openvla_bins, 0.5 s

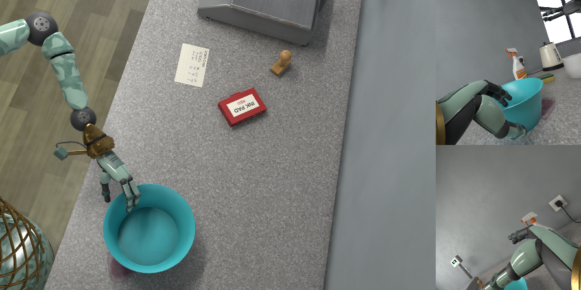R -242 281 865, 34 -85 39, 93 35 -6, 81, tips 13 -10 103, 18 89 104, 3 90 105. L -222 128 1171, -3 90 44, -87 -24 43, 50, tips 12 -7 105, 18 -71 106, 3 -67 106. Camera 1212, 17 -40 -90

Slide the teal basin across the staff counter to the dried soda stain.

128 128 128 128 128 128 255 128 128 128 128 128 128 128 128 128 130 67 98 128 128 128 180 128 128 128 128 128 128 128 126 128
